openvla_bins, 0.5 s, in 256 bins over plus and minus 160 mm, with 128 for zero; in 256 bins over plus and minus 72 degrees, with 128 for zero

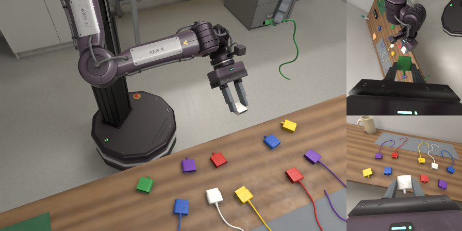R 195 -31 781, 35 93 5, -82 33 -47, 38. L 280 -261 712, -35 90 27, 16 -23 96, 38. Camera 710, 1 -62 -78

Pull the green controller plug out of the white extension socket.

135 195 153 138 166 158 1 128 128 128 128 128 128 0
